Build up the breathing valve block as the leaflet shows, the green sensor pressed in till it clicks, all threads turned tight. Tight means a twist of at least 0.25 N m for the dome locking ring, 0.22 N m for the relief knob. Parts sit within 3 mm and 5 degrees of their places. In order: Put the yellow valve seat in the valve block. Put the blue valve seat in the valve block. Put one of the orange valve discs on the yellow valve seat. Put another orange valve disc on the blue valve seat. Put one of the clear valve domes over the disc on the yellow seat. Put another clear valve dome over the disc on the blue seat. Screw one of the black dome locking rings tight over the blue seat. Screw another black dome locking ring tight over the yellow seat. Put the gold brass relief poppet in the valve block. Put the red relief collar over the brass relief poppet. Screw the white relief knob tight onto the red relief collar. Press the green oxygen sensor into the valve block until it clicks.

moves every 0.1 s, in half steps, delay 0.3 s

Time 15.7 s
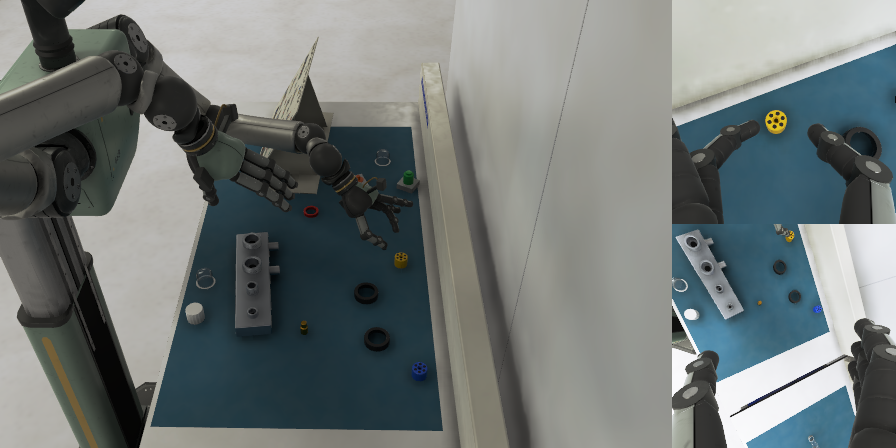C541 R459680476537590523590470470126t500425645i523574647m500574647r477574647e377611405 L527775557565569467454500411047t500533645i523397629m500469647r477397629e414739623

L499502502501498498500
hold
hold
L503510499e509496499
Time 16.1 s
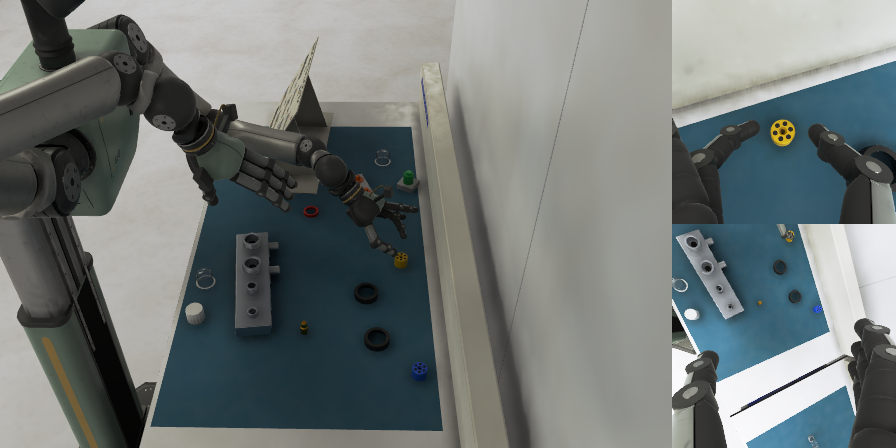C541 R458680476538590523590470470126t500425645i523574647m500574647r477574647e377611405 L531779557568567470459500409047t500533645i523397629m500468647r477397629e415740620

L506522496
L508532496
L505534498
L501532498
